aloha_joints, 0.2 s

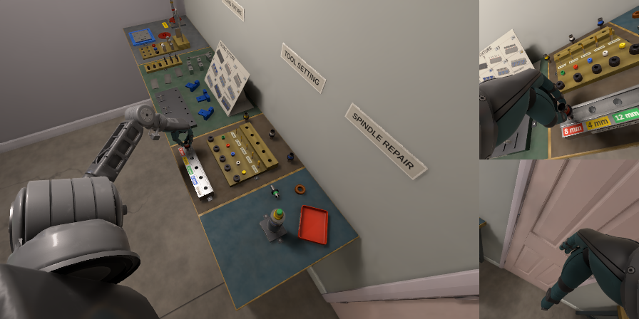R joints -1 70 49 136 85 -107 31, 344 -400 484, 0 0 -100, 100 0 0, 96, tips 15 -12 123, 21 106 124, 4 106 125, -13 107 122. L joints -32 25 58 96 67 -67 -38, 248 668 78, 4 -7 -100, -98 -19 -3, 8, tips 14 -32 124, 24 -59 126, 5 -51 123, -10 -43 56. Torso joints 691. Base. Head 63 56. Camera 192 63 784, 25 50 -83, 89 -45 0
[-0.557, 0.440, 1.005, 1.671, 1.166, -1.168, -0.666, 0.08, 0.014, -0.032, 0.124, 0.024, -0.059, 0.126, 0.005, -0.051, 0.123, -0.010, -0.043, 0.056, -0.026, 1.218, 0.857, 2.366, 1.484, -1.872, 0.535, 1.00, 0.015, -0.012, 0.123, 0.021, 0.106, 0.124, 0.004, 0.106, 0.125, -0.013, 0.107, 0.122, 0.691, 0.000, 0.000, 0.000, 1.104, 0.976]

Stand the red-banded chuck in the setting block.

[-0.553, 0.438, 0.998, 1.655, 1.166, -1.159, -0.680, 0.00, 0.018, -0.045, 0.121, 0.022, -0.047, 0.121, 0.006, -0.052, 0.123, -0.010, -0.044, 0.056, -0.026, 1.218, 0.857, 2.366, 1.484, -1.872, 0.536, 1.00, 0.015, -0.012, 0.123, 0.021, 0.106, 0.124, 0.004, 0.106, 0.125, -0.013, 0.107, 0.122, 0.691, 0.000, 0.000, 0.000, 1.103, 0.976]
